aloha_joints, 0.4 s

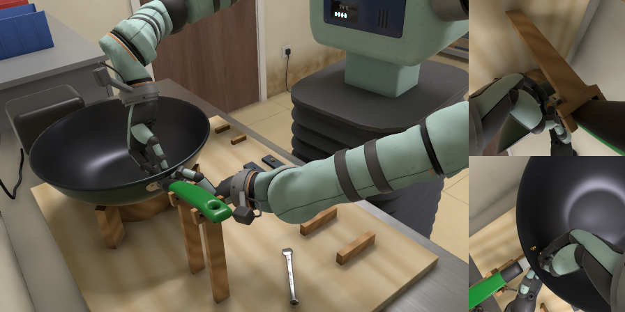R joints 72 36 -56 75 107 -82 154, 580 -17 1017, 2 89 -46, 24 -46 -86, 0, tips 9 38 102, 18 44 104, 3 48 104. L joints 71 43 -92 82 -114 -24 32, 580 -3 1005, 46 -76 46, -11 47 88, 6, tips 15 -26 91, 15 -53 92, 5 -36 61. Torso joints 301. Base. Camera 831 485 1397, -52 -65 -56, -75 66 -7
[1.241, 0.747, -1.602, 1.433, -1.983, -0.413, 0.553, 0.08, 0.015, -0.026, 0.091, 0.015, -0.053, 0.092, 0.005, -0.036, 0.061, 1.257, 0.622, -0.982, 1.314, 1.860, -1.437, 2.682, 0.00, 0.009, 0.038, 0.102, 0.018, 0.044, 0.104, 0.003, 0.048, 0.104, 0.301, 0.000, 0.000, 0.000]

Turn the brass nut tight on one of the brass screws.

[1.274, 0.750, -1.643, 1.429, -1.993, -0.429, 0.628, 0.07, 0.014, -0.026, 0.091, 0.016, -0.053, 0.092, 0.005, -0.036, 0.062, 1.259, 0.616, -0.984, 1.309, 1.856, -1.434, 2.683, 0.00, 0.011, 0.038, 0.102, 0.018, 0.044, 0.104, 0.003, 0.048, 0.104, 0.301, 0.000, 0.000, 0.000]
